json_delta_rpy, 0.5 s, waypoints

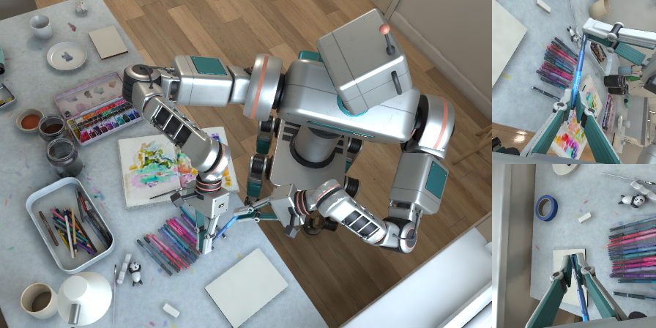R 683 -323 203, 54 12 -83, -45 -79 -41, 10. L 568 -245 195, 11 -77 -62, -35 -62 70, 9. Camera 1059 -284 1318, -50 2 -86, -19 97 13

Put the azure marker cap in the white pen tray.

{"right": {"position": {"x": 13.7, "y": -101.2, "z": -8.9}, "rotation": {"roll": -2.5, "pitch": 3.4, "yaw": -9.8}, "grip": 0.00}, "left": {"position": {"x": 0.5, "y": 0.9, "z": 0.1}, "rotation": {"roll": -0.1, "pitch": 0.2, "yaw": -0.8}, "grip": 0.00}}
